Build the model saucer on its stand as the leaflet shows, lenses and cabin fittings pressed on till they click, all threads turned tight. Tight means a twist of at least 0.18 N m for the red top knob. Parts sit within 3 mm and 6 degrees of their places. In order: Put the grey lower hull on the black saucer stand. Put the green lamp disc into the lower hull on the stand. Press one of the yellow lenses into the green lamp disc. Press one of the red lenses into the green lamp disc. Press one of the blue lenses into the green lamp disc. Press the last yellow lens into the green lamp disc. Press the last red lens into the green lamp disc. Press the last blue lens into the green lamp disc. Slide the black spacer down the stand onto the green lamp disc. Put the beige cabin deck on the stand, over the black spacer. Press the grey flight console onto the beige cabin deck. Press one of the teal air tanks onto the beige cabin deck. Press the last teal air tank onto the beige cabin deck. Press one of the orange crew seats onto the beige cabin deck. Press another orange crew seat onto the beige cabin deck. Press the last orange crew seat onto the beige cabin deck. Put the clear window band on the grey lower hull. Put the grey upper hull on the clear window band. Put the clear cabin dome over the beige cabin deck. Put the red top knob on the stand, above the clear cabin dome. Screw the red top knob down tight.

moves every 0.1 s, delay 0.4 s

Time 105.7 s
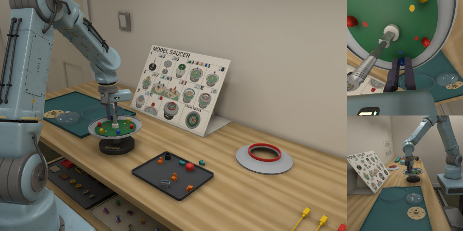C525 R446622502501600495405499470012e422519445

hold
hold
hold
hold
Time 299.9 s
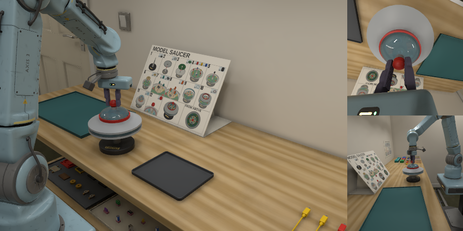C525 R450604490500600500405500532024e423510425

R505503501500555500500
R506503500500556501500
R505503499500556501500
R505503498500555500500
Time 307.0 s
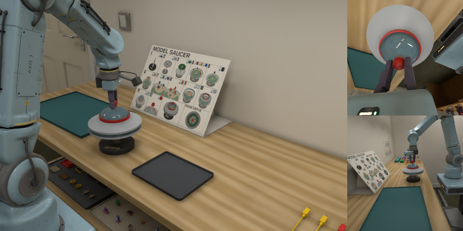C525 R452604486500600500483500401025e427510422

R498503505501552500500
R499503506500551500500
R500503506500552500500
R501503506500553500500
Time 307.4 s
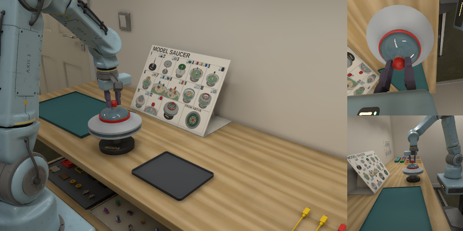C525 R450604487500600500420500440025e425510423

R502503505500553500500e494503509
R503503505500554501500e493503510
R504503504500555501500
R505503503500555500500
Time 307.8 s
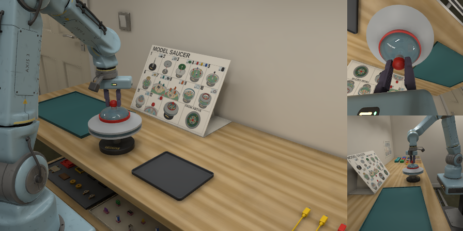C525 R449604490500600500401500511025e423510425

R505503502500554500500
R505503501500547501500
R504503500500540501500
R504503500500537500500
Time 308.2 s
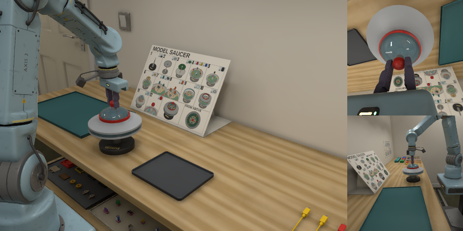C525 R450604492500600500437500578025e421511428

R503503499500535500500
R503503499500536500500
R503503499500534500500
R502503499500526500500
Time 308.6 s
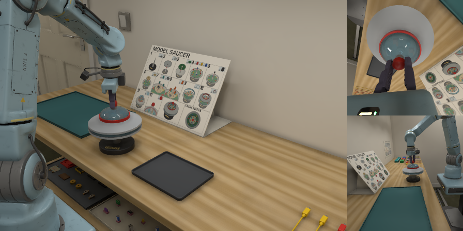C525 R452604492500600500502500600025e419512430

R501503499500518500500
R501503499500513500500
R501503499500512500500
R501503499500512500500
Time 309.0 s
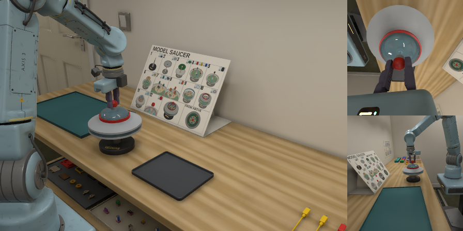C525 R454604492500600500545500589025e418512432

R501503499500514500500
R501503498500522500500
R501503498500530500500
R501503497500534500500
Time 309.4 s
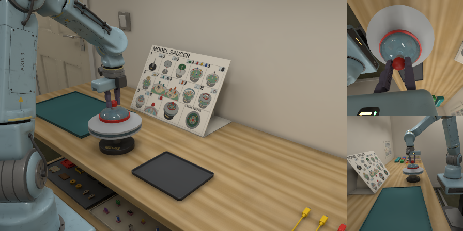C525 R455605492500600500567500574025e417512432

R501503497500535500500
R500503497500535500500
R500503497500535500500e490502504
R500503497500536500500
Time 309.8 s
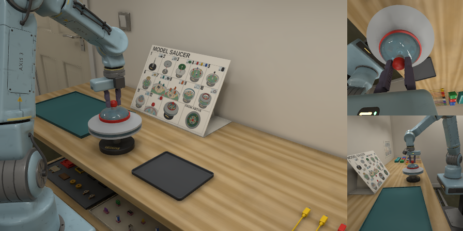C525 R455605491500600500586500550025e416512432

R499503497500533500500
R499503499500521500500
hold
hold
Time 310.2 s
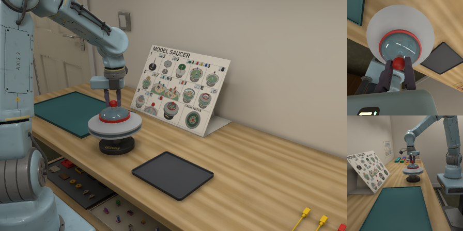C525 R456605489500600500600500502025e413513433

R500500500500500500500
hold
hold
hold
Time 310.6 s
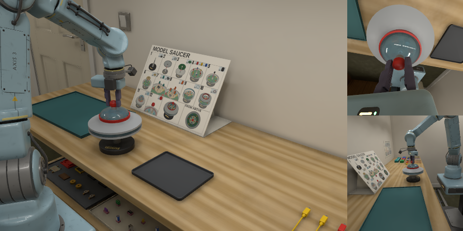C525 R456605489500600500596500471025e411513434

R500500501500500500510
R500500501500500500507
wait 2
R500500500500499500500
R501500501500489500500
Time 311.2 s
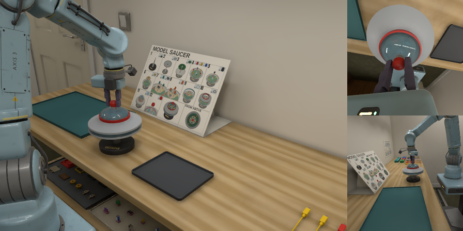C525 R456605489500600500596500471029e411513434

R502500503500474500500
R502500505500461500500
R500500506500452500500
R498500506500449500500
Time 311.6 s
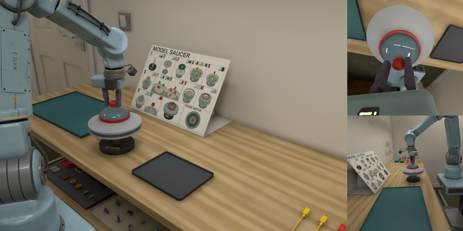C525 R456604489500600500596500472032e411513434

R497500506500448500500
R496500505500448500500
R495501504500447500500
R494501503500447500500
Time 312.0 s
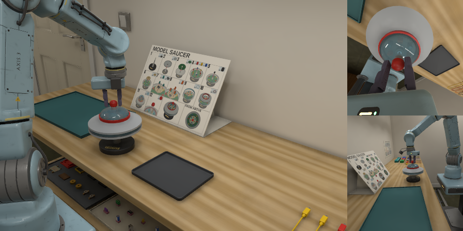C525 R456605491500600500597500525032e414513433

R493500502500448500500
R493500500500448500500
R493500499500447500500
R494500498500447500500
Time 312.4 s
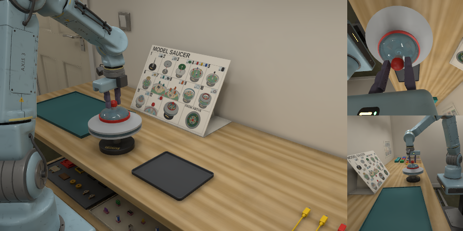C525 R455604493500600500559500581032e418512432

R494500497500448500500
R495500495500448500500
R496500494500448499500
R497500494500453500500
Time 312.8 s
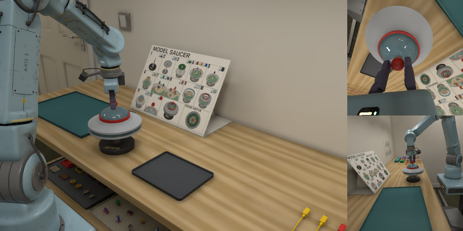C525 R451605493500600500474500597032e420512430

R498500496500460500500
R501500497500471500500
R502500497500481500468
R502500498500490500500
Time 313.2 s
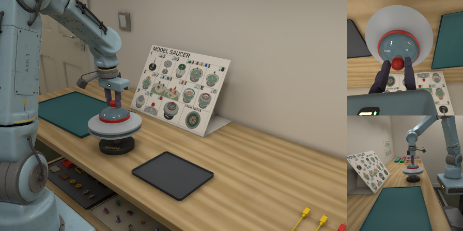C525 R449605491500600500414500550032e422511426

hold
hold
R500500500
hold
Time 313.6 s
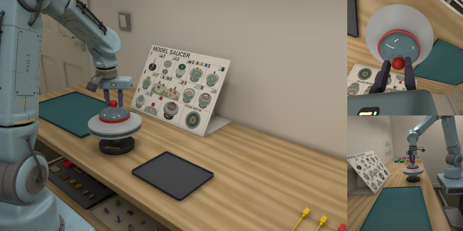C525 R449605490500600500400500507030e423510425

hold
R500500502500517500500
R501501503500533500500
R500500500500498500500
hold
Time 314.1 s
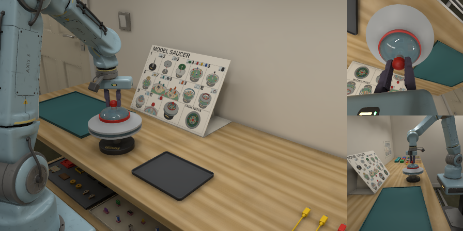C525 R449605489500600500400500504024e423510425

hold
hold
R500500500500500500500
hold
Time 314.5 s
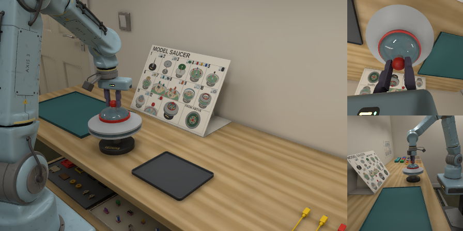C525 R449605490500600500402500518025e423510425

R500501501500508500500
R500502502500519500500
R500502503499527500500
R501502503499531500500
R501502503500533500500
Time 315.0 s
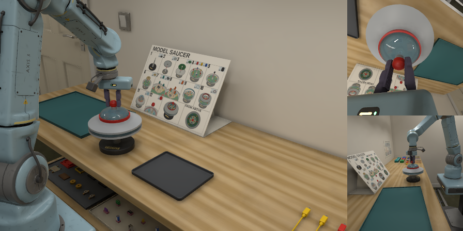C525 R449605490500600500401500512025e423510425

R501502503500533500500
R501502502500532500500
R501502502500531500500
R501502502500529501500
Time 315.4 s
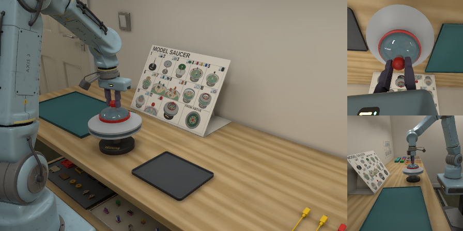C525 R450605491500600500413500549025e423511426

R501502501500526501500
R501502501500523500500
R500502501500519500500
R500502501500514501500
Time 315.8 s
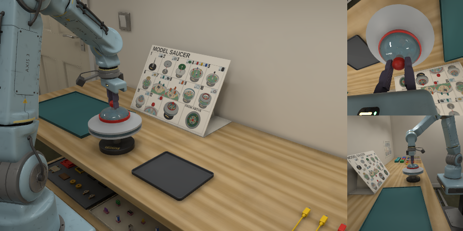C525 R451605492500600500444500583025e422511428

R500502501500510501500
R499502500500507500500
hold
hold
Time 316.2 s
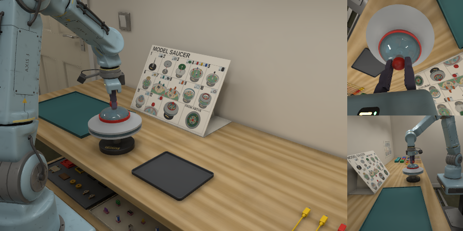C525 R452605492500600500471500596025e421512429

R500502501500511500500
R501502501500523500500
R501502501500529500500
R502502500500532501500
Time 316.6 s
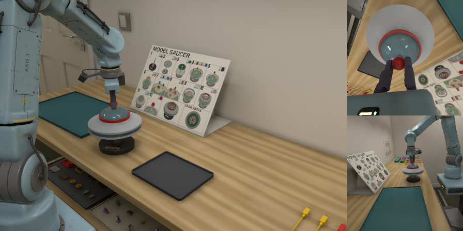C525 R452605492500600500479500598025e421512429

R502502500500532501500
R502502500500530500500
R501501500500525500500
R501501500500520500500
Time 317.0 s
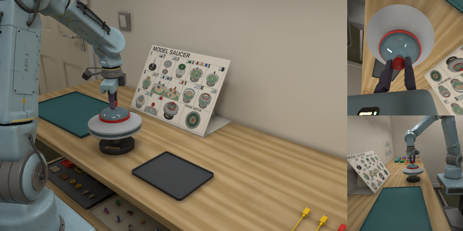C525 R453605492500600500511500599025e420512430

R501502500500515500500
R500501500500510500500
R500501500500506500500
hold
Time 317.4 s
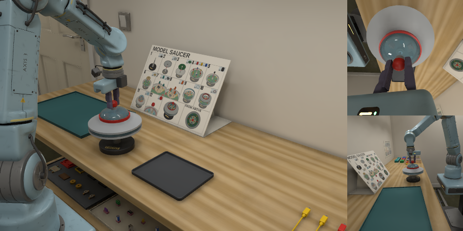C525 R454605492500600500549500587025e419512431

hold
R500501500500500500510
hold
hold
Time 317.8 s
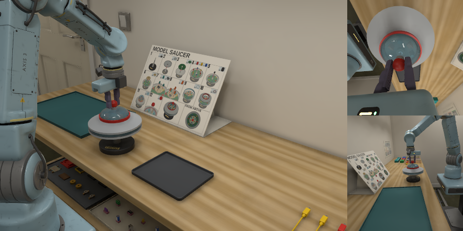C525 R454605492500600500559500581025e419512431

hold
hold
hold
R501495501
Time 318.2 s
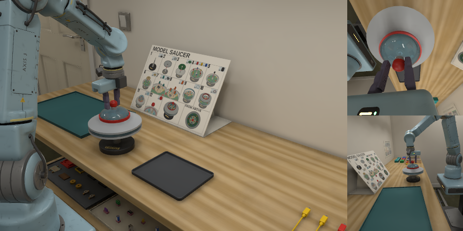C525 R454605492500600500559500580035e419512431

R501489501
R501477501
R500468500
R499464499
R499466499
R500473500
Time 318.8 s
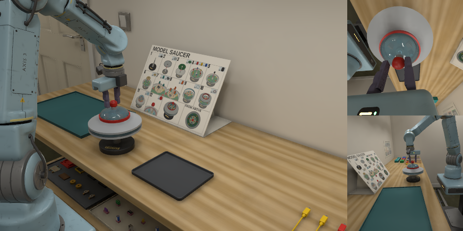C525 R454603492500600500559500580035e419512431

R500482500
R500490500
R500495500
R500498500
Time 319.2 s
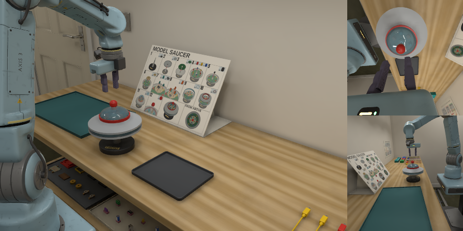C525 R454588492500600500559500581035e418510424

hold
hold
hold
hold
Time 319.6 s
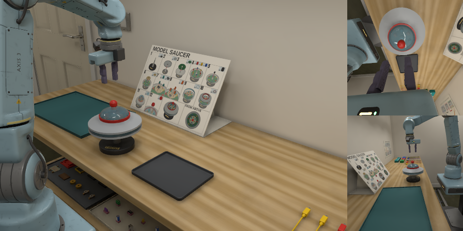C525 R454583492500600500559500581035e418509422

R500502500500498500500
R500503500500496500500
R499506501500492500500
R499508501500488500500
R499511501500485500500
R499511501500483500500
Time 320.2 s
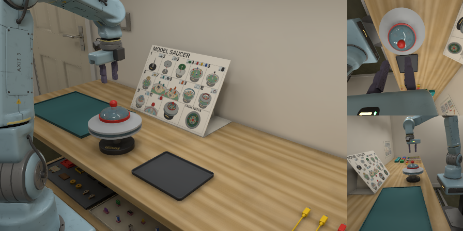C525 R454583492500600500558500581035e418509422

R498512501500483500500
R498512501500483500500
R498512502500483500500
R499512502500483500500
